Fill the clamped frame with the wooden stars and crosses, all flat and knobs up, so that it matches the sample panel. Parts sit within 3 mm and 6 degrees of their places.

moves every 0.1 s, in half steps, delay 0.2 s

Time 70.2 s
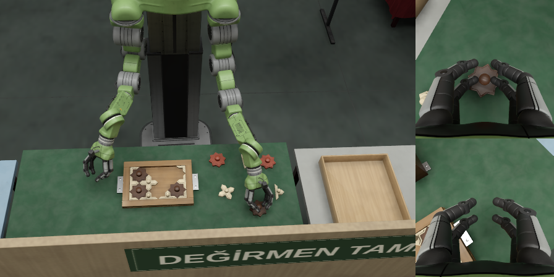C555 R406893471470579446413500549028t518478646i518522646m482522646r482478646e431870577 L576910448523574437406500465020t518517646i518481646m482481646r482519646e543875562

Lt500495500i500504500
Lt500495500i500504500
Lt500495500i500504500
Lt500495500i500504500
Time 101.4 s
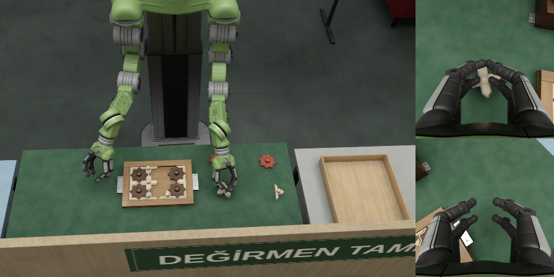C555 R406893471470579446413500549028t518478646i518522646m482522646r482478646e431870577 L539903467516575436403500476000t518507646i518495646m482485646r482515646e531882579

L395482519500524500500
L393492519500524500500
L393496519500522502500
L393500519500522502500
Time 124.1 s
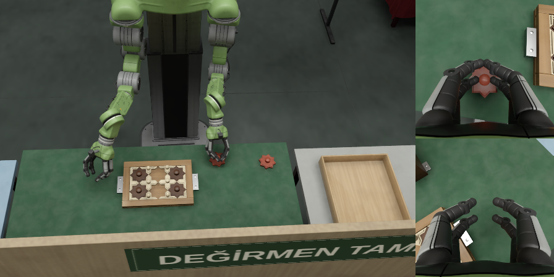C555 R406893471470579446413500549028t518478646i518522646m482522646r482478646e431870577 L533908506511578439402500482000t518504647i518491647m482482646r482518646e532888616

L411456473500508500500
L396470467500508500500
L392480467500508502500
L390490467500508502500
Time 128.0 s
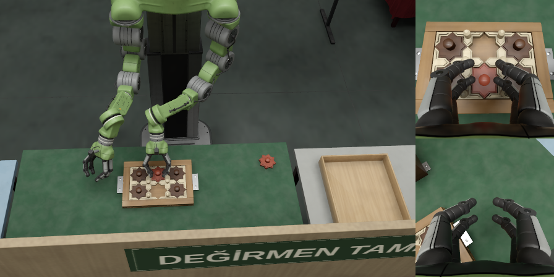C555 R406893471470579446413500549028t518478646i518522646m482522646r482478646e431870577 L467908484503578438400500495036t518526646i518474646m482474647r482526646e510881581

L537456508498496500500
L566460513498490500500
L590468517500486500500
L604478517500486500500
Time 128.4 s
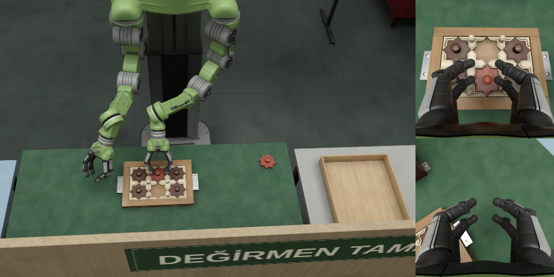C555 R405893471470579446413500549028t518478646i518522646m482522646r482478646e431870577 L470902484504578438400500494034t518525646i518475646m482473647r482527647e511880582

L610484516500486498500m500501499
L610490516500484498500
L609494519500484498500m500501500r500499500
L609496519498484498500
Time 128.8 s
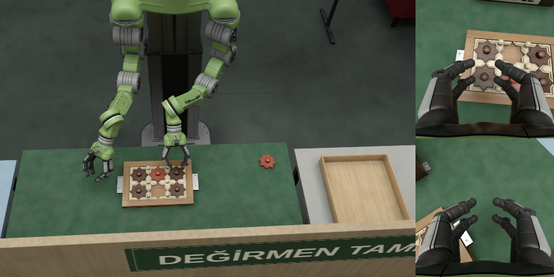C555 R406893471470579446413500549028t518478646i518522646m482522646r482478646e431870577 L490897488509578438401500485034t518525646i518475646m482474647r482526647e519881587

L611498518498484498500
L611500518500484498500
L611502518500486500500
L609504519500486500500
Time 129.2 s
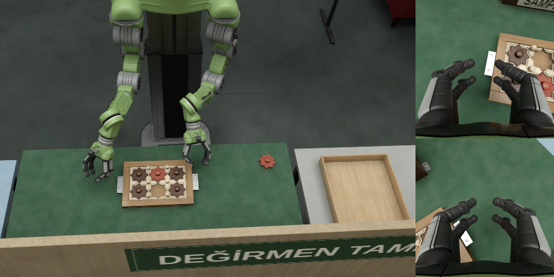C555 R406893471470579446413500549028t518478646i518522646m482522646r482478646e431870577 L513896492516577438403500475034t518525646i518475646m482475647r482525647e526883595

L609504519500486498500
L609506519498486498500
L609508519498486498500
L609508519500486498500
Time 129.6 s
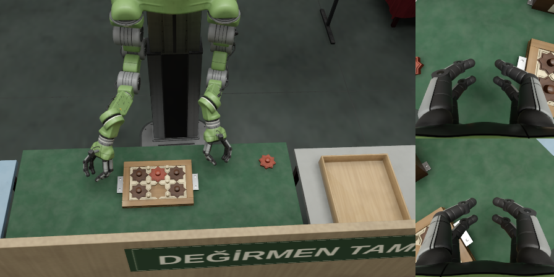C555 R406893471470579446413500549028t518478646i518522646m482522646r482478646e431870577 L535897496521577440406499466034t518525646i518475646m482475647r482525647e531885601

L607510519500486498500
L607512519500488498500
L607514519500488498500
L607514519498490498500
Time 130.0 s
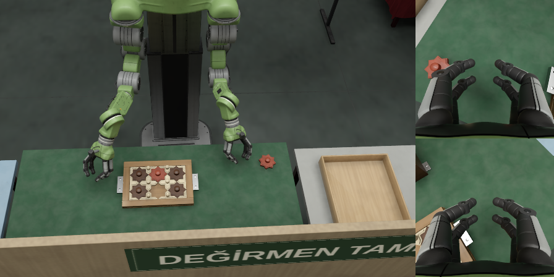C555 R406893471470579446413500549028t518478646i518522646m482522646r482478646e431870577 L557899500527577442409499458034t518525646i518475646m482475647r482525647e532886605

L605518519498492498500
L592520516500492498500
L572518513
L545514509
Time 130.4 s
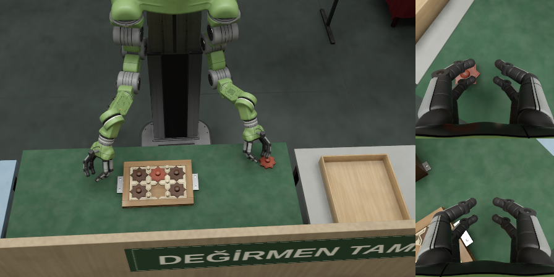C555 R406893471470579446413500549028t518478646i518522646m482522646r482478646e431870577 L580902504531576443412499452034t518525646i518475646m482475647r482525647e534887605

L521506506
hold
hold
hold
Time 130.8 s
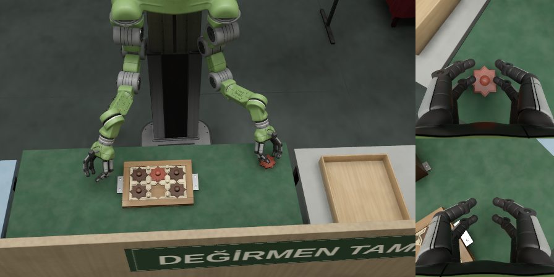C555 R406893471470579446413500549028t518478646i518522646m482522646r482478646e431870577 L590905506532576444413500450034t518525646i518475646m482475647r482525647e535887603

hold
hold
hold
L498498502
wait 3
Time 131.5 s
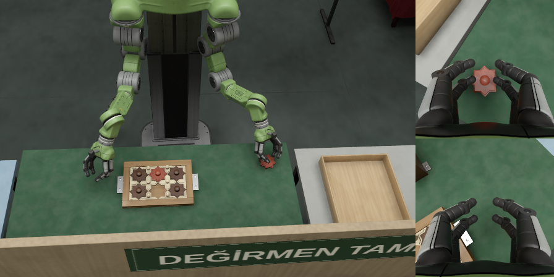C555 R406893471470579446413500549028t518478646i518522646m482522646r482478646e431870577 L590905506533576444414500450034t518525646i518475646m482475647r482525647e535888603

L500512502t500496500i500505500m500505500r500495500
L498524502
L498524502t500496500m500505500r500494500
L498516502t500496500i500505500m500505500r500494500
Lt500496500i500505500m500505500r500494500
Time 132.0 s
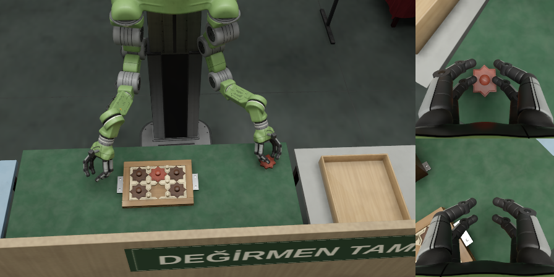C555 R406893471470579446413500549028t518478646i518522646m482522646r482478646e431870577 L590908506533576444414500450028t518522646i518478646m482478647r482522647e535888604

L500502502t500496500i500505500m500505500r500494500
Lt500496500i500505500m500500499r500499499
Lt500496500i500505500m500500499r500500499
Lt500496500i500505500
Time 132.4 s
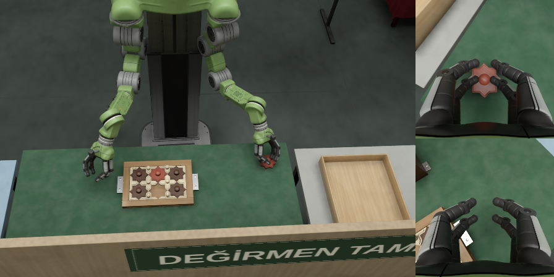C555 R406893471470579446413500549028t518478646i518522646m482522646r482478646e431870577 L590910506533576444414500450018t518517646i518483646m482481647r482518647e534889605

Lt500496500i500505500
Lt500496500i500505500
Lt500496500i500505500
Lt500496500i500505500
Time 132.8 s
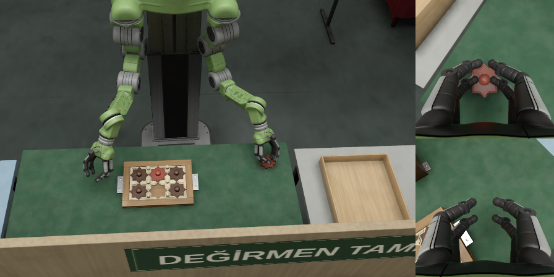C555 R406893471470579446413500549028t518478646i518522646m482522646r482478646e431870577 L590910506533576444414500450007t518512646i518489647m482481647r482518647e534889605

Lt500496500i500504500
Lt500496500
L500498502t500499499i500503498m500503499r500497499
L500490502t500498498i500506497m500505498r500494498
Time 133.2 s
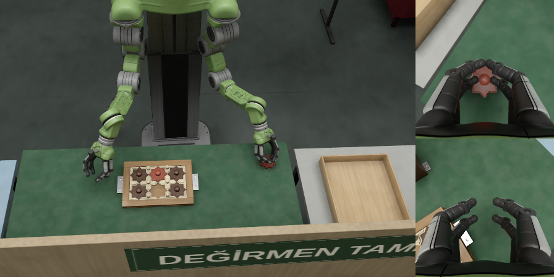C555 R406893471470579446413500549028t518478646i518522646m482522646r482478646e431870577 L590910506533576444414500450000t518508647i518494647m482481647r482518647e534889605

L498480500
L481462496498502500500t500497499i500506498m500506499
L463450490498506500500
L434450481500510500500i500505498
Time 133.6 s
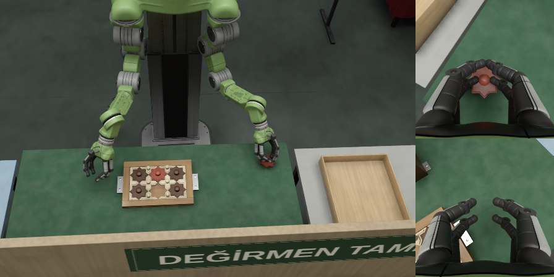C555 R406893471470579446413500549028t518478646i518522646m482522646r482478646e431870577 L590907506533576444414500450000t518508646i518495646m482482646r482517646e535888604

L410458471500512500500
L398468469500514500500
L394476467500516500500
L392484467500516500500
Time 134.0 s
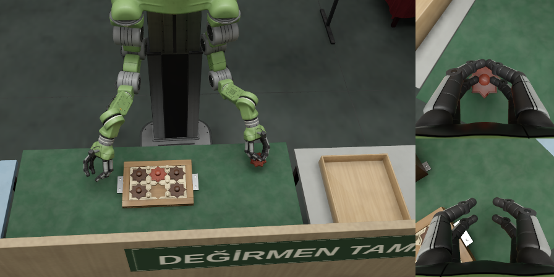C555 R406893471470579446413500549028t518478646i518522646m482522646r482478646e431870577 L575898501529576441410500456000t518508646i518495646m482482647r482518646e534886603

L392488467500516502500
L394490467500514502500
L394494469500514502500
L392494467498516500500
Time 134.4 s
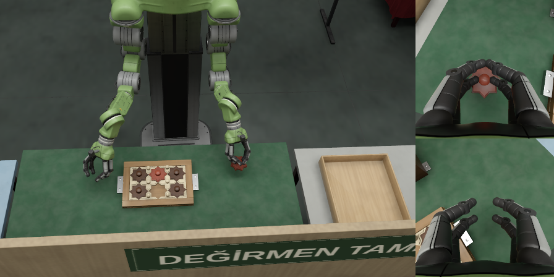C555 R406893471470579446413500549028t518478646i518522646m482522646r482478646e431870577 L552895493523576439406500466000t518508646i518495646m482482647r482518646e533885599

L392496467498516500500
L392498467500516502500
L394500469500514502500i500504498
L392502469500514502500t500498499
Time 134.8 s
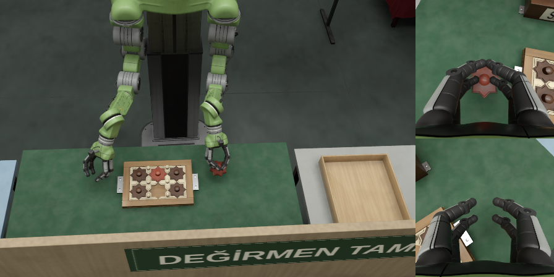C555 R406893471470579446413500549028t518478646i518522646m482522646r482478646e431870577 L530894485517576437403501475000t518508646i518495646m482482647r482518646e530884593

L394504467498514502500
L394504467498514502500
L394504467500514500500
L392506469500512500500
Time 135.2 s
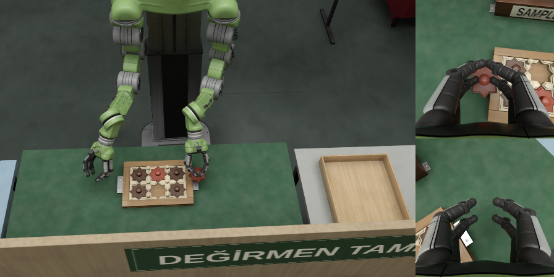C555 R406893471470579446413500549028t518478646i518522646m482522646r482478646e431870577 L507895477510576436401500484000t518508646i518495646m482482647r482518646e524882585

L394508467498512502500
L396512469498510502500
L400512468498510502500
L417512475
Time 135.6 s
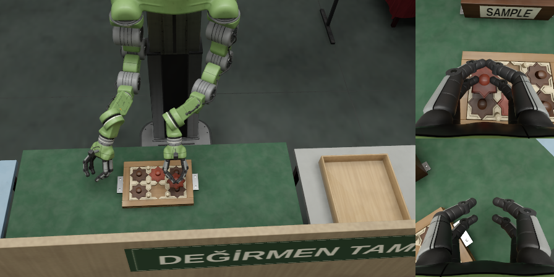C555 R406893471470579446413500549028t518478646i518522646m482522646r482478646e431870577 L485897470505576435400501493000t518508646i518495646m482482647r482518646e515879576

L440510482500504502500
L469504491
L492500497
hold
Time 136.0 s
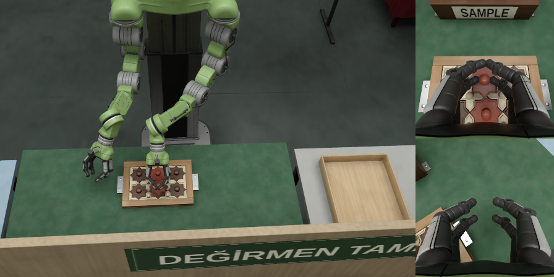C555 R405893471470579446413500549028t518478646i518522646m482522646r482478646e431870577 L469900464503576435400500496000t518508646i518495646m482482647r482518646e506874569

hold
hold
L502498502
L504498502
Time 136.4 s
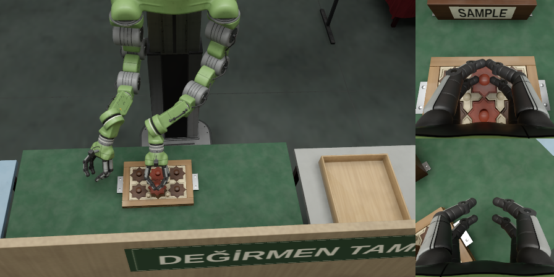C555 R406893471470579446413500549028t518478646i518522646m482522646r482478646e431870577 L468900464502576435400500496000t518508646i518495646m482482647r482518646e506874568

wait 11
Li500503498
hold
hold
hold
hold
hold
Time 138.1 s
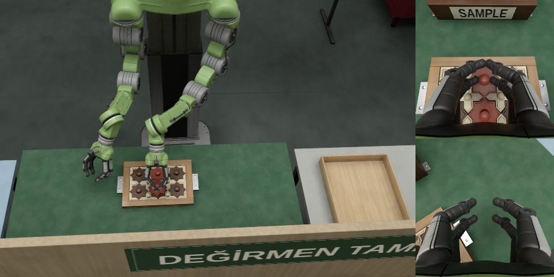C555 R406893471470579446413500549028t518478646i518522646m482522646r482478646e431870577 L469900464502576435400500496000t518508646i518495646m482482647r482518646e506874568

hold
L502512502500496498500
L502526502500494496500
L502528504500494498500
L502520504t500498499
L502516502
L502514502
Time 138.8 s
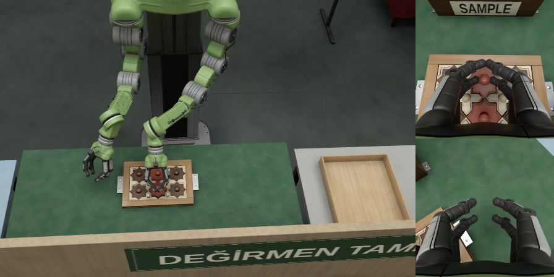C555 R406893471470579446413500549028t518478646i518522646m482522646r482478646e431870577 L469904464506576436400502493000t518508646i518495646m482482647r482518646e505875568

L502510502
L502508502
hold
L502500502
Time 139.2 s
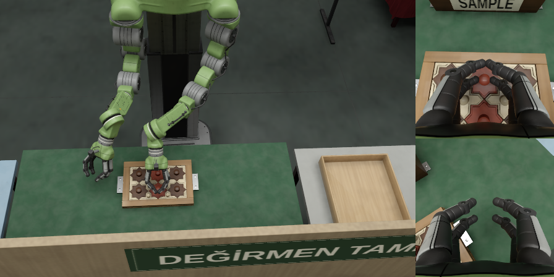C555 R406893471470579446413500549028t518478646i518522646m482522646r482478646e431870577 L469907464506576436400501493000t518508646i518495646m482482647r482518646e506876568

hold
hold
Li500504499
hold
hold
Li500504498
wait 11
Lt500499499i500503499m500505498r500495499
Lt500508501i500493501m500498500r500502500
Lt500522501i500477501m500487500r500513500
Lt500528500i500468500m500481500r500519500
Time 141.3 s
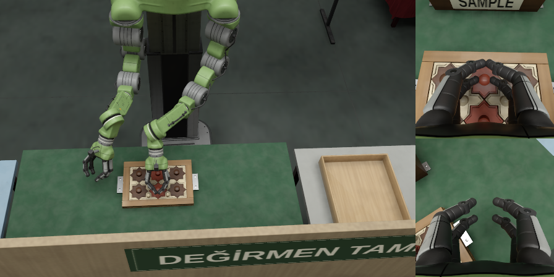C555 R406893471470579446413500549028t518478646i518522646m482522646r482478646e431870577 L469908464506576436400501493000t518508646i518495646m482482647r482518646e506876568

Lt500522500i500473500r500519501
Lr500516500
Lt500503500i500494500r500512500
Li500499500r500503500
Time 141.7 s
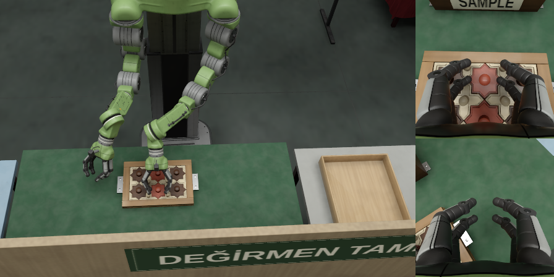C555 R406893471470579446413500549028t518478646i518522646m482522646r482478646e431870577 L469908464506576435400501493056t518537647i518465647m482465647r482534647e506876569

L502494502r500498500
L502482502r500496500
L504466504
L519448508500498500500
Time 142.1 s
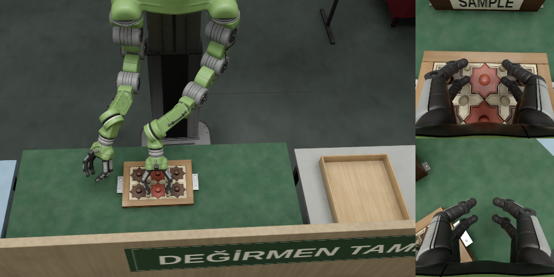C555 R406893471470579446413500549028t518478646i518522646m482522646r482478646e431870577 L469907464506576436400501493060t518538647i518462647m482463647r482540647e506876569

L538440516500494500500
L563442526500488500500
L586450531502484500500
L600462536502482500500
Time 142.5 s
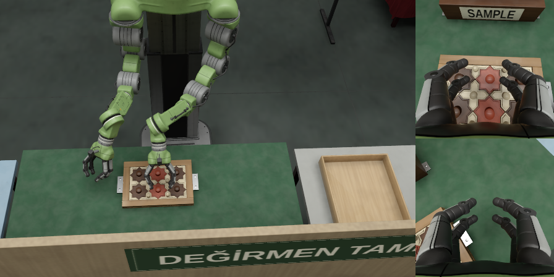C555 R406893471470579446413500549028t518478646i518522646m482522646r482478646e431870577 L474897466507576435400501490060t518538647i518462647m482463647r482538646e507874569

L603470537502482500500
L603478537502482500500
L604482537502482500500
L605486539504482500500
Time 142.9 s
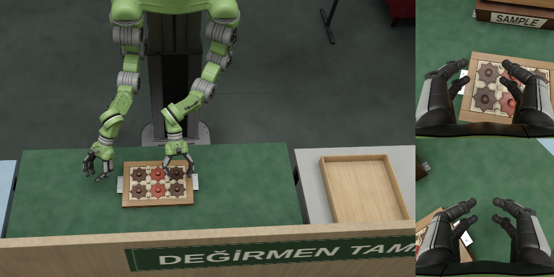C555 R406893471470579446413500549028t518478646i518522646m482522646r482478646e431870577 L494890474514576437402501479060t518538647i518462647m482463647r482538646e514876575

L607488539504482500500
L605492539502482500500
L605494539502482500500
L607494539502484500500
